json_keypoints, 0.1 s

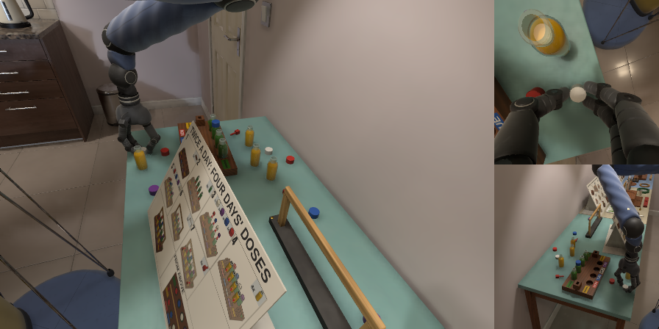R 506 103 23, 0 -1 -100, -72 70 -1, 22, tips 0 -23 177, 15 22 178, -15 22 178. Camera 337 -680 543, 51 59 -62, 79 -62 6
{"arm": {"points": [505.7, 104.1, 143.4, 521.0, 88.5, 23.5, 490.5, 118.0, 23.3], "thumb": [0.0, -23.2, 177.1], "index": [15.2, 21.6, 178.2], "middle": [-15.2, 21.8, 178.2]}}

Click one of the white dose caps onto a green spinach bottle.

{"arm": {"points": [520.7, 94.8, 167.0, 531.8, 83.3, 47.1, 509.9, 104.5, 46.9], "thumb": [0.0, -12.5, 172.5], "index": [15.2, 14.0, 175.2], "middle": [-15.2, 14.2, 175.1]}}
